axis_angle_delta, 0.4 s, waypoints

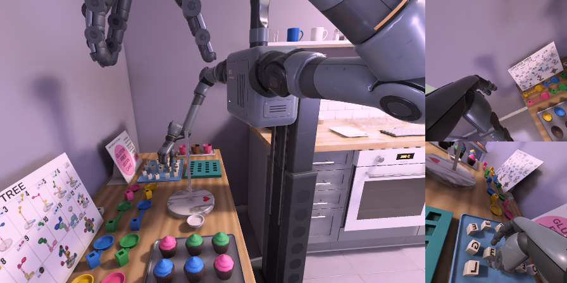R 393 -402 44, 1 0 -100, 69 73 0, 12, tips 17 26 124, 25 65 125, 6 44 75, -13 40 67. L 391 464 571, 0 0 -100, -100 0 0, 96, tips 17 13 122, 29 -106 123, 6 -107 125, -18 -107 121. Base. Camera 395 752 549, -21 -93 -31, -97 23 -3

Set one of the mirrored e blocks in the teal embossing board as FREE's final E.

right position: 0.0 -0.1 -1.1; rotation: -0.06 -0.18 0.98 0.2; gripper: 0.0; thumb: 0.0 0.3 0.0; index: 0.0 -0.4 0.0; middle: 0.0 0.0 -0.1; ring: 0.0 0.0 -0.1
left position: 0.0 0.0 0.0
base: 0.0 0.0 0.0
